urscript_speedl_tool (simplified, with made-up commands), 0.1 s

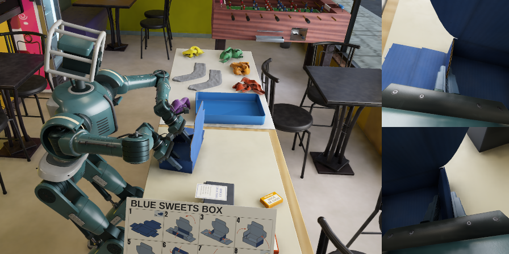R -22 920 1143, 70 70 -14, -20 1 -98, 26. L 22 931 1338, 64 75 -14, -21 0 -98, 2. Base. Camera 964, 2 54 84, 100 -3 0

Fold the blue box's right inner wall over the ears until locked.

right: speedl(in_tool([0.017, 0.023, -0.012, 0.14, 0.01, 0.04]), a=5)
right: rq_move(254)
left: speedl(in_tool([0.000, 0.000, 0.000, 0.00, 0.00, 0.00]), a=5)
left: rq_move(255)
set_base([0.000, 0.000, 0.00])
